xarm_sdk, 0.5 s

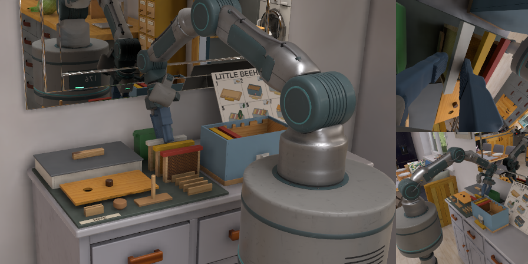R 633 54 110, -45 -1 -89, -89 -1 45, 27. Base. Camera -911 869 748, 81 -48 -33, -50 -86 3
arm.set_servo_cartesian([633.4, 54.2, 109.9, 153.3, -0.1, -89.3])
arm.set_gripper_position(257)
base.move(0.0, 0.0, 0.0)

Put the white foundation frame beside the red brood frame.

arm.set_servo_cartesian([634.0, 54.3, 110.3, 153.4, -0.1, -89.4])
arm.set_gripper_position(100)
base.move(0.1, 0.2, 0.0)
